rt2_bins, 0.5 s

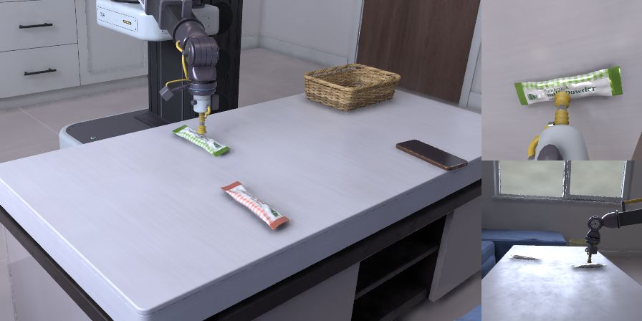R 260 630 30, 2 6 -100, 3 -100 -6, 40. Camera 1067 1657 528, -62 -68 -40, -75 66 5

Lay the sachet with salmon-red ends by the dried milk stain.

0 135 147 161 197 106 125 0
